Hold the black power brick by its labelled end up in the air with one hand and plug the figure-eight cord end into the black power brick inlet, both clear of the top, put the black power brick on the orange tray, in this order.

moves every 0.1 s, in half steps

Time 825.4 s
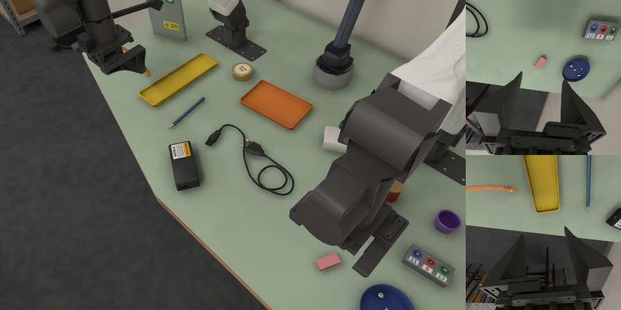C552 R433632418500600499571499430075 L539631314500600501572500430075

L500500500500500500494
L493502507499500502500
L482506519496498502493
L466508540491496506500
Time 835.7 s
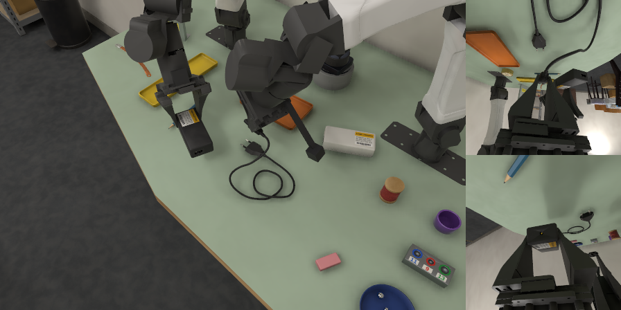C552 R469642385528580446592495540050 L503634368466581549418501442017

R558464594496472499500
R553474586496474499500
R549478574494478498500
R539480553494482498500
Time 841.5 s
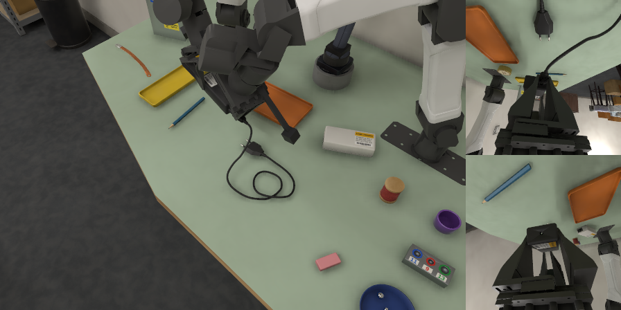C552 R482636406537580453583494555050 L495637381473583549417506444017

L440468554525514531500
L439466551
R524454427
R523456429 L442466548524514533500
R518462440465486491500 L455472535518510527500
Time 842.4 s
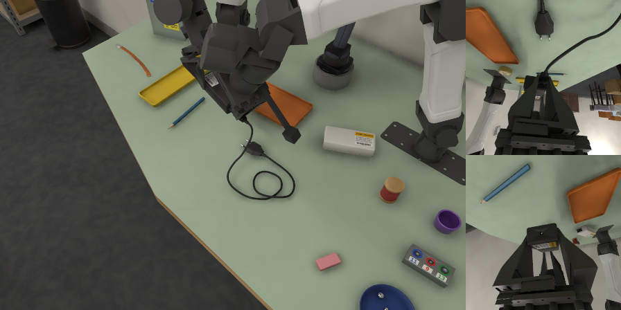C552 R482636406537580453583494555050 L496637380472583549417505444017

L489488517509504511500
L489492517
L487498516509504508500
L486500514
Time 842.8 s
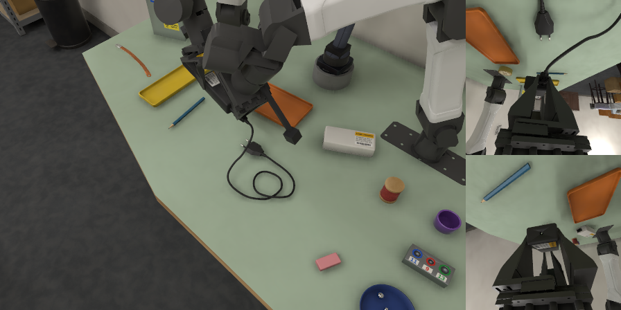C552 R482636406537580453583494556050 L496637380471582549417504444017

R504484472 L482500512
L479498510
L476494508
L477486506
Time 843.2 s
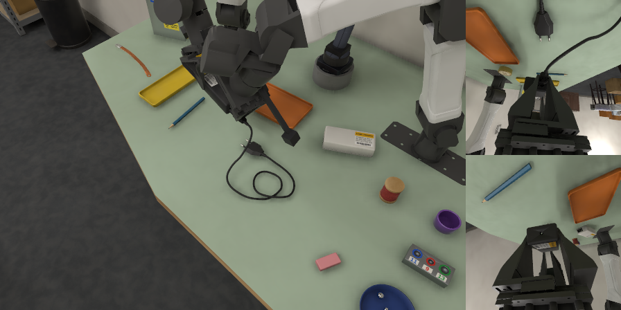C552 R482636406536580453583495555050 L496638380472582550417506444017

L477482506
L480480508
L482480512
L487482516
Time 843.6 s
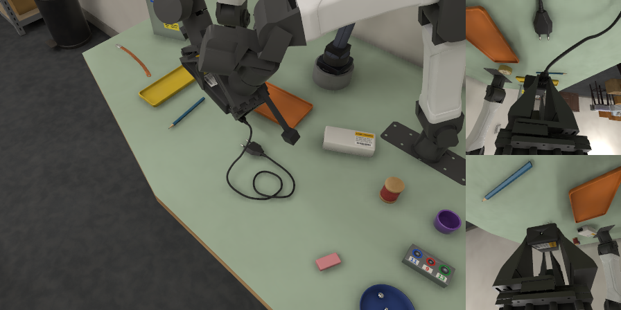C552 R482636405536580452583495555050 L495636379473582550417506444017

R508484474484494494500 L487484520507504512500
R511480466480492494500 L479486527510506514500
R513476458476490493500 L467486535515508517500
R519468446470488492500 L454480547520510523500
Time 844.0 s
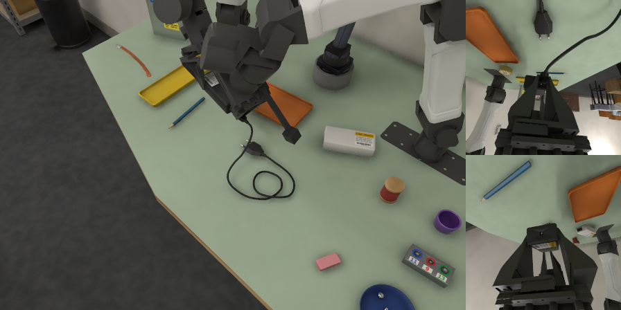C552 R482636405537580452583495556050 L496636380472583549417505445017

R523462436463486490500 L444472554524512528500
R523460433462484489500 L442470555
hold
L442466550523512530500
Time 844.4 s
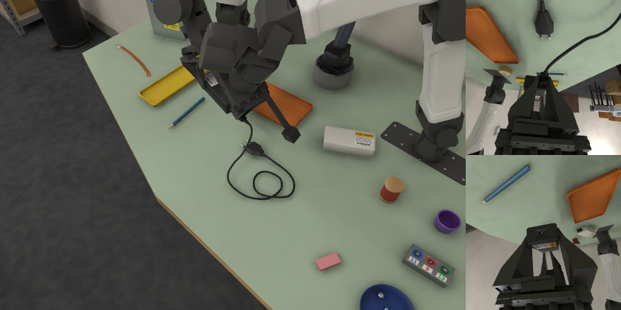C552 R482636406538580453583494555050 L496636381473583549417506444017

R522456431459484489500 L443466549
R521458432 L444468547
R516466441467488492500 L455476535519510525500
R511474452473490494500 L469484520516506520500
R508480462479492496500 L480488508512504515500
R504486472484494499500 L491492499508502510500
R503490478487496498500 L498494492504502505500
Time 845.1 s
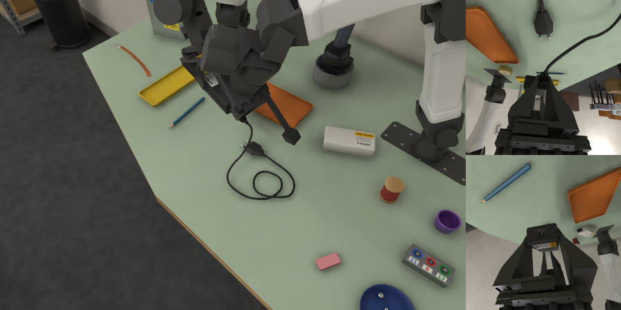C552 R482636406537580453583494555050 L496637380472582549417505444017

R500492486491498499500 L505496489501502503500
L506496492
L505498496
hold
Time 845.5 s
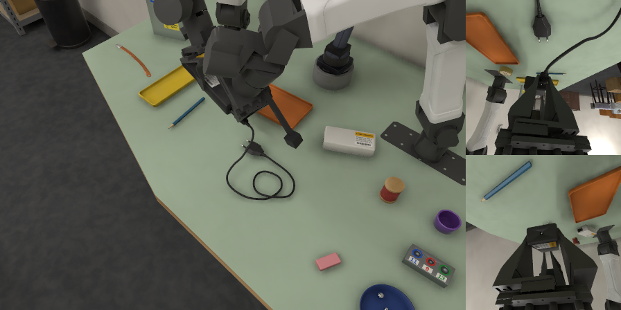C552 R482636405537580453583495555050 L497637377471582549417504444017

L501498503502500501500
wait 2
L497498505
L496498507502502501500
L496498507
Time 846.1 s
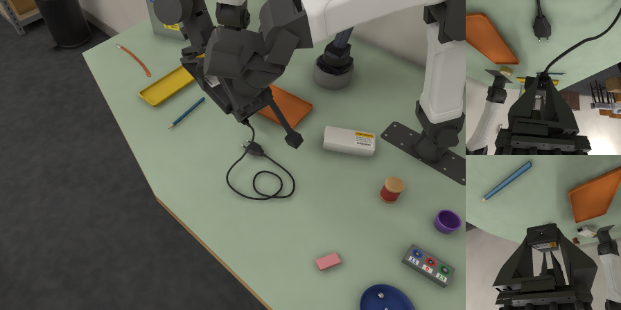C552 R482636405537580452583495555050 L497637378471582550417504445017

L496500507
hold
hold
hold
L498498506504502501500
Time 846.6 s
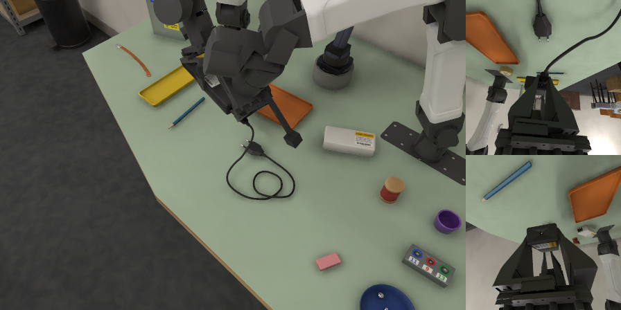C552 R482636405537580452583495555050 L497637378472582550417504445017

L496496509
hold
L498498506
L498500506
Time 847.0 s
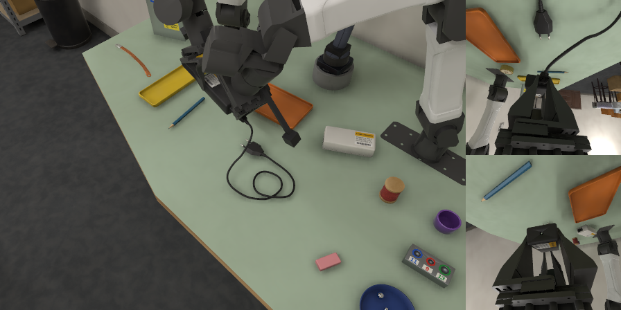C552 R482636405537580452583495555050 L496636379472581551416505446017

L496500509502502501500
L492500512
L491498513503504502500
R503492485
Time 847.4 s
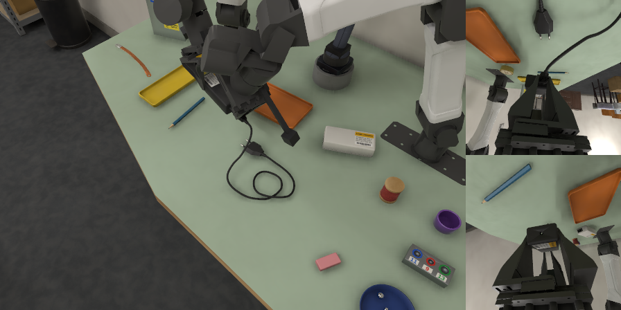C552 R482636406537580453583494555050 L496637380472582551416505446017

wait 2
L495496511
R503490481 L498496513
R505488474487496498500 L495494518506504506500
R507484468483494496500 L487490520509504508500
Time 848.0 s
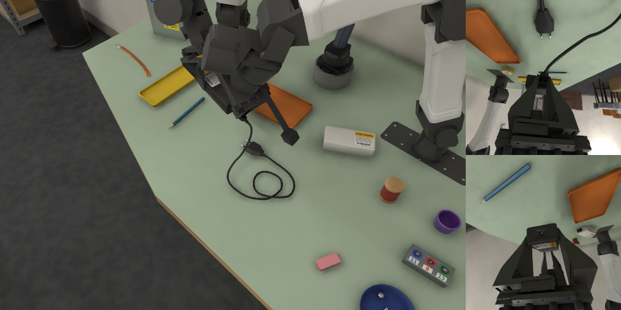C552 R482636406537580453583494555050 L496637381472582551415504447017

R508480462479494496500 L478486526512506511500
R512474453473492494500 L468480534516508516500
R516468441467488492500 L459472543522510522500
R520462431462486489500 L452466550527512525500
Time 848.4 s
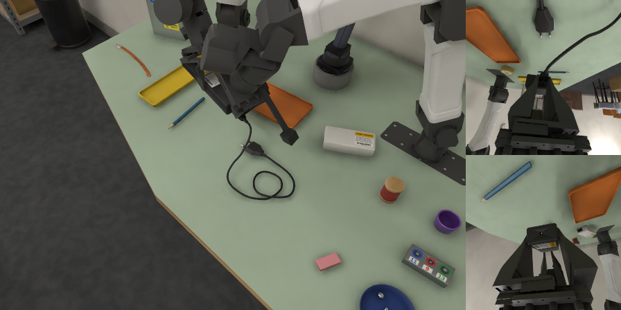C552 R482636405537580452583495556050 L496636381472581552415505447017

R521460430462486489500 L449466550527512525500
L452466550
hold
L454468547525512527500
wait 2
R524452425456484487500 L444460562529516532500
R529444414450480486500 L434452576535518538500
R534432402442478483500 L427442588542522542500
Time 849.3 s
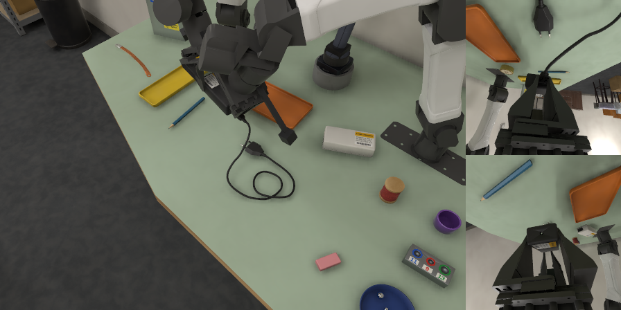C552 R482636404538579452582495556050 L495636382473581552415505448017

R540422394435474483500 L418432601545526547500
R545412383427470480500 L408422612550530555500
R547402375422466479500 L403414620554532560500
R547400372420466480500 L401412619555532561500
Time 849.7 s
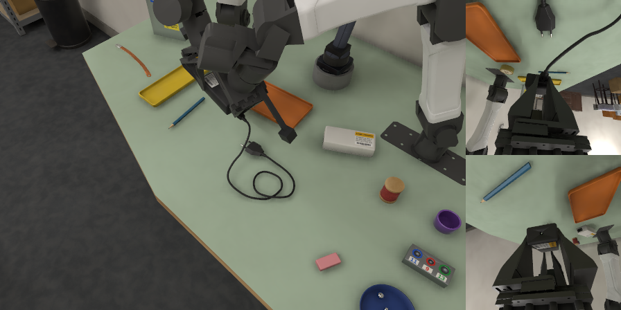C552 R483636405539579452582494556050 L495636384474581553415507448017

hold
L401410612
hold
hold
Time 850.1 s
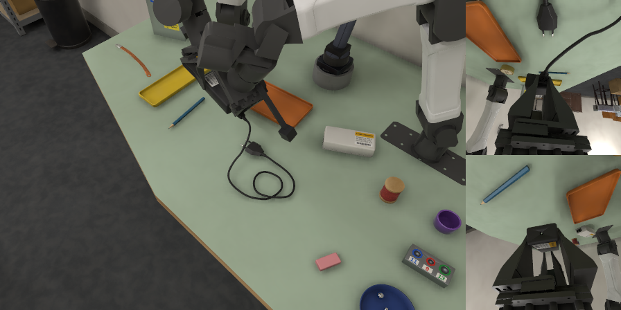C552 R483636405539579453582493556050 L495636385474581553415507448017

R549394362411464479500 L397404619558536568500
R552388357409462478500 L395398625561536570500
L394396626561532570500
R552388357 L395396625560530569500
L392398625556534571500
R552388357407464477500 L389398626555542573500
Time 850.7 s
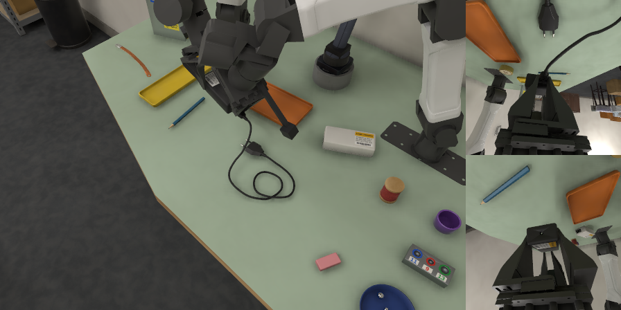C552 R483636406539579453582493557050 L495636385473582551416506446017

L391398624561546574500
L392396622568548572500
L396398620573542571500
R551388356 L398398620575536567500
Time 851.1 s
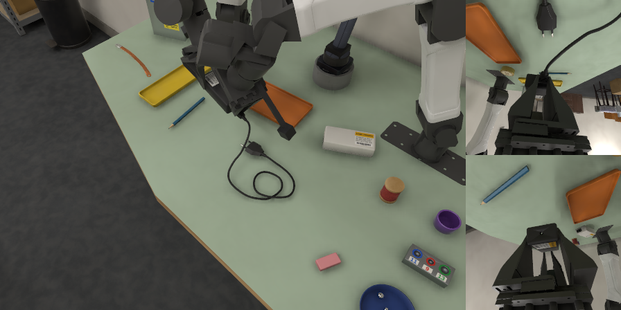C552 R483636406539579453582493556050 L495636385475581552414506449017

L399398622570534568500
L397396621560536569500
L401398619557536569500
hold
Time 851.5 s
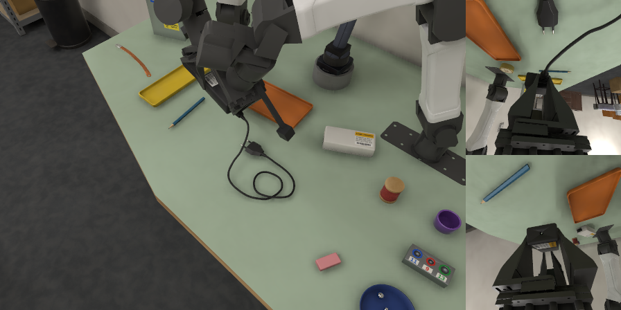C552 R483636405538579452583494556050 L494636385473580554415507448017

hold
R543404370420466480500 L411412601552532559500
R536418385430472482500 L421426586545528552500
R529432399440476486500 L432440570536524543500
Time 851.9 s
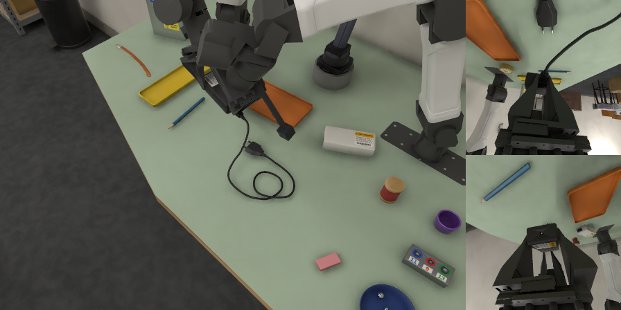C552 R483636405538579452583494556050 L494636385473581552415506447017

R524446417450482488500 L443454556532518536500
R516460433461486491500 L458466542524514528500
R512472450471490493500 L471478526516510520500
R506484470482494498500 L485488512509508511500
R502492487491498499500 L499496497502504504500
R494500501499500502500 L511504488497502498500
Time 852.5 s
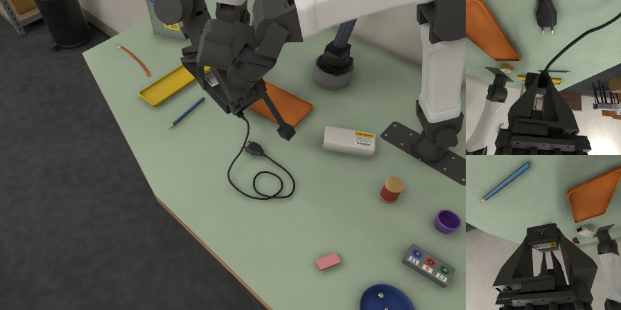C552 R482636406537580453583494555050 L494636383473582551416505446017

R491508513507502504500 L519510482491500492500
R492510519508502506500 L525512481489500491500
R491512521511502505500 L526512479489500488500
R496504509505500503500 L516506487494502494500
R501498498497498501500 L507500497498504499500
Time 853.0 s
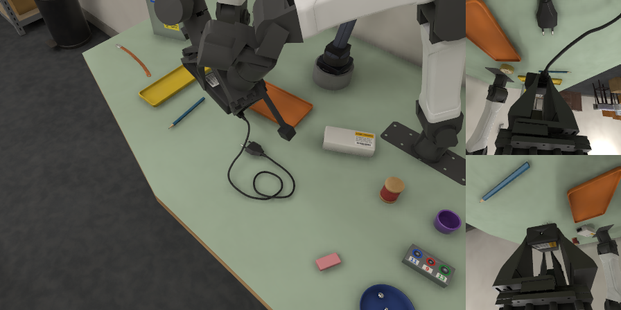C552 R482637406536580453584494555050 L495637382473582550416505446017

R501496491494498498500 L502498504502504501500
R502494487493496500500 L497498508502504504500
R502494487493496500500 L496498507
hold
hold
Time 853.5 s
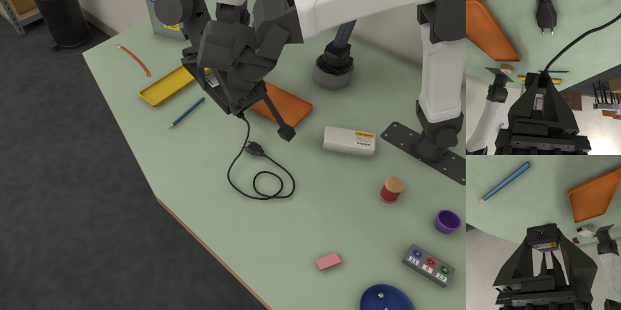C552 R482637406537580453583494555050 L495637383473582551416506446017

L496496502502504504525
hold
hold
L498498503
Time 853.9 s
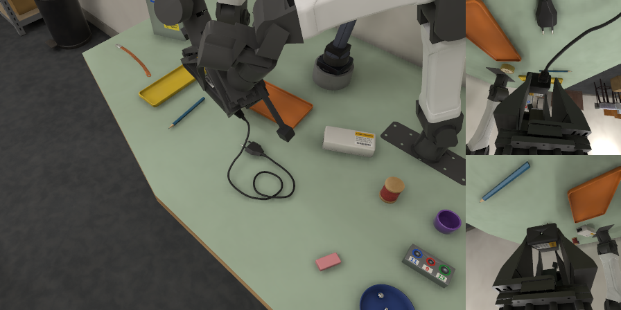C552 R482637406537580453583494555050 L494637383473581552415505447042

L498490503
L500478500
L506462492
L515448481
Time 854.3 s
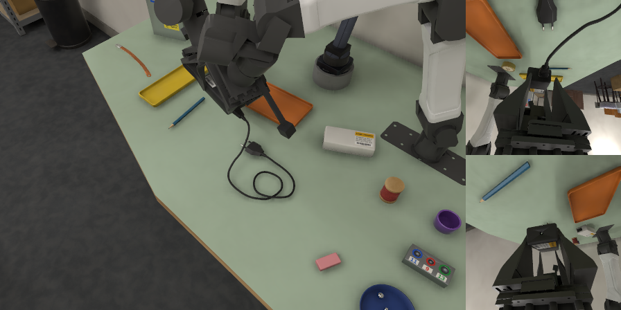C552 R482637406537580453583494555050 L495632382472581552415505447042

R508494491493496500500 L522446467
R522498500493492500500 L529454460
R544504513493486500500 L527464463
R570510525496482499500 L522472471
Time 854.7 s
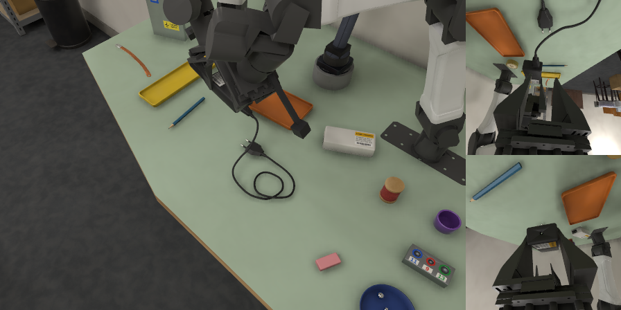C552 R486637407539580454581495559050 L499625375473581552415505447042

R589516533496478499500 L512480482
R601520539497474501500 L506488492
R595528537497474501500
R578538531498478499500
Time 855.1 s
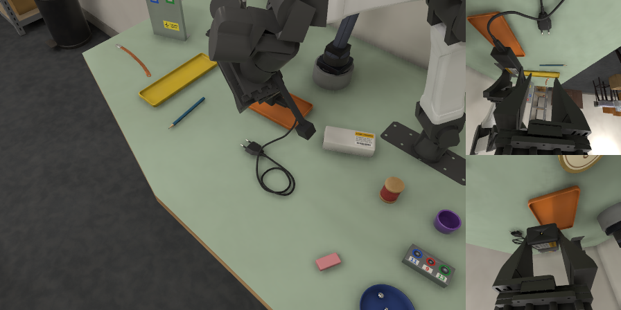C552 R505643417546580462570494572050 L501623373472581552415505447042

R553540518497482498500
R530534506496488499500
R515522496494492498500
hold
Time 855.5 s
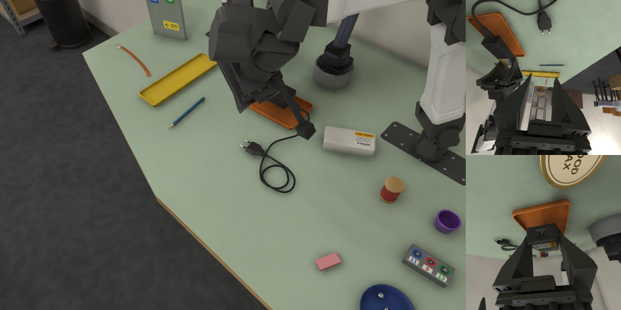C552 R510649419548581466565494576050 L501623373472581552415505447042

hold
hold
R506508492
R507518493
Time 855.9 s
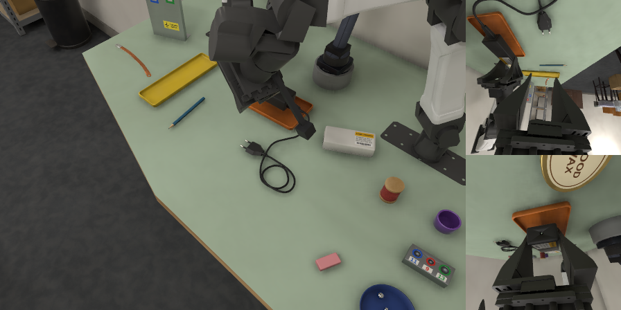C552 R510650419548581466564494576050 L501623373472581552415505447042

R507524493497500498500
R506524492
R506522492
R504516491
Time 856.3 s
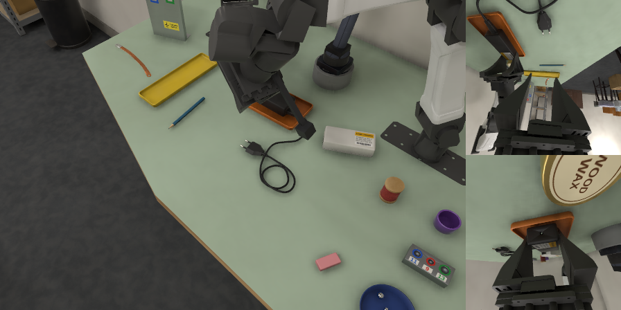C552 R510656419548580465564495576050 L501623373472581552415505447042

hold
hold
R501504503500502500500
hold
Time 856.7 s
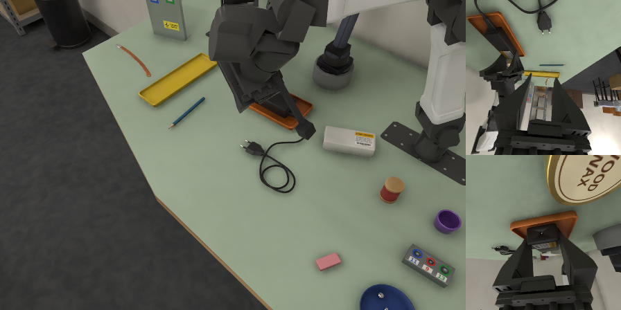C552 R511656418549579464564495577050 L501623373472581552415505447042

hold
R498502503502500501516
hold
hold
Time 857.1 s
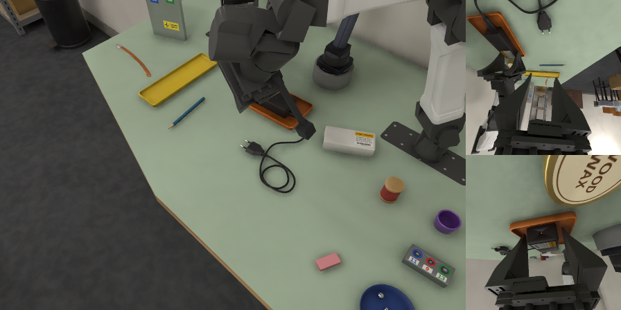C552 R511656418549579464564495576066 L501623373472581552415505447042

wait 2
R499500502
R499496502
R499484502
R496468502
R489442509
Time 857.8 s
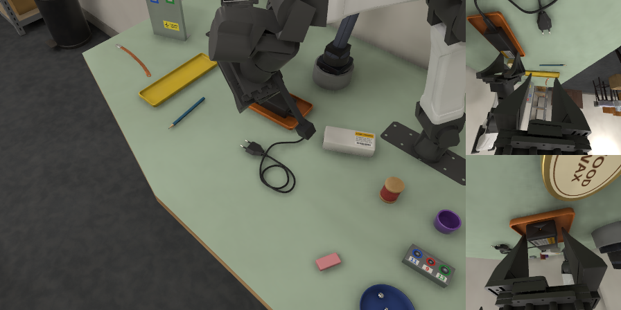C552 R511653419549579464564495576066 L501623373472581552415505447042

R479424520
R467422531
R461432537
R467450531
